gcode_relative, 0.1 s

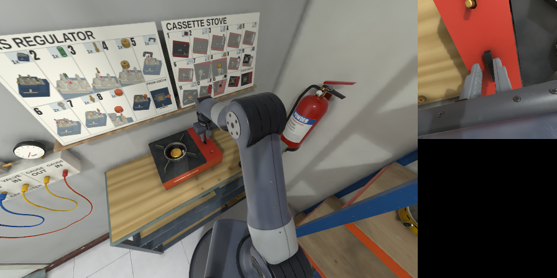R 511 309 930, 5 3 -100, -67 74 -1, 21. Base. Camera 18 173 1497, 65 15 -75, 23 -97 0

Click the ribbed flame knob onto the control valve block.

G91 G1 X-3.3 Y-17.6 Z0.5 A0.0 B0.1 C0.0 S54.1
